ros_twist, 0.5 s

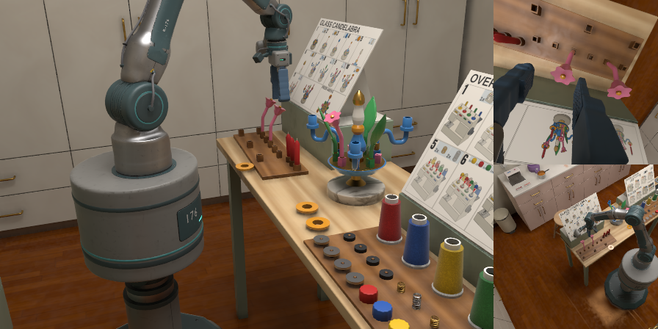R 279 452 940, 0 -1 -100, -54 84 0, 60. Base. Camera 735 -1112 1330, -32 88 -36, 94 33 -5

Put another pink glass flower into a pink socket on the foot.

twist: {linear: {x: -0.001, y: 0.000, z: -0.014}, angular: {x: 0.00, y: 0.00, z: 0.00}}
gripper: {position: 0.054}
cmd_vel: {linear: {x: 0.000, y: 0.000}, angular: {z: 0.000}}
